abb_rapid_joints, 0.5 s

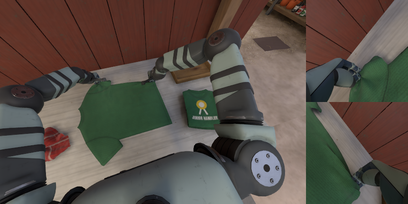R joints 110 21 38 92 33 18 -20, 593 -163 819, 0 0 -100, 100 -2 0, 0, tips 10 54 99, 18 37 104, 4 33 102, -10 38 102. L joints 99 13 39 59 27 0 -32, 688 165 814, 1 -1 -100, -100 2 -1, 0, tips 13 -46 99, 21 -48 105, 4 -47 105, -10 -43 102. Torso joints 698. Base. Head -18 60. Camera 119 -21 1415, 47 -15 -87, -31 -95 0
T_ROB_R: MoveAbsJ [109.9,21.0,38.1,91.9,32.6,17.6,-19.7], vmax, fine, tool0;
T_ROB_R: g_MoveTo 0.0;
T_ROB_R: Set_thumb [10.0,53.9,98.7];
T_ROB_R: Set_index [17.8,37.3,103.5];
T_ROB_R: Set_middle [4.0,32.6,102.0];
T_ROB_R: Set_ring [-10.1,38.3,102.4];
T_ROB_L: MoveAbsJ [99.2,12.9,39.4,58.8,27.2,0.2,-31.5], vmax, fine, tool0;
T_ROB_L: g_MoveTo 0.0;
T_ROB_L: Set_thumb [13.2,-46.2,99.1];
T_ROB_L: Set_index [20.9,-48.4,105.4];
T_ROB_L: Set_middle [3.5,-47.3,104.9];
T_ROB_L: Set_ring [-10.3,-42.7,102.4];
Set_torso [698.4];
Set_base [0.0,0.0,0.0];
Set_head [-18.0,60.0];

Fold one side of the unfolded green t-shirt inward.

T_ROB_R: MoveAbsJ [111.9,21.2,38.5,92.1,33.7,16.0,-19.5], vmax, fine, tool0;
T_ROB_R: Set_thumb [17.0,71.9,86.3];
T_ROB_R: Set_index [14.7,21.3,94.3];
T_ROB_R: Set_middle [4.3,29.3,99.2];
T_ROB_R: Set_ring [-10.2,38.4,102.5];
T_ROB_L: MoveAbsJ [99.0,12.8,39.3,58.6,27.1,0.1,-31.6], vmax, fine, tool0;
T_ROB_L: Set_thumb [16.4,-62.2,88.9];
T_ROB_L: Set_index [16.6,-30.3,96.8];
T_ROB_L: Set_middle [4.2,-38.1,100.6];
T_ROB_L: Set_ring [-10.3,-42.6,102.3];
Set_head [-18.1,59.9];
